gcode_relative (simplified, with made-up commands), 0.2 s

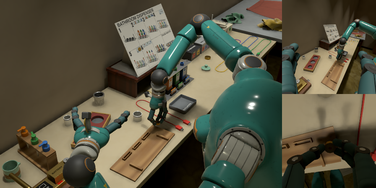R 410 -222 57, 1 0 -100, -38 -92 -1, 16, tips 0 -16 145, 12 16 146, -12 17 146. L 427 259 422, 28 -96 -7, -96 -29 5, 126, tips 0 75 145, 12 -74 147, -12 -74 147. Base. Camera 50 902 969, 31 -78 -54, -93 -37 0

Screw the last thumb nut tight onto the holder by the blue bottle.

T1 G91 G1 X7.3 Y-16.0 Z26.6 A0.0 B-0.1 C4.6 S1.2
